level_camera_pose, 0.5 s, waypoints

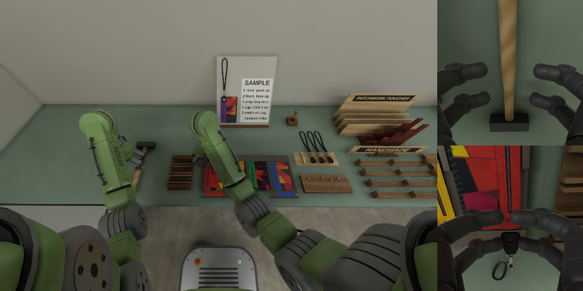R -46 656 375, 0 100 0, -100 0 1, 5, tips 18 -13 128, 18 8 127, -18 17 131, -18 -16 131. L -361 639 354, -1 100 -1, -100 -1 4, 45, tips 18 31 131, 18 -31 131, -18 -30 130, -18 31 130. Base. Head 0 54. Camera 1531, 0 81 58, 100 0 0
R489664344500600500400500501005t500500500i500500500m500500500r500500500 L410660338499600499400499504045t500500500i500500500m500500500r500500500 B500500500 E500500

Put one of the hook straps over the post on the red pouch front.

R489667342500600500400500501005m500491496r500509496 L410660339499600499400499504046i500499500m500499500r500501500
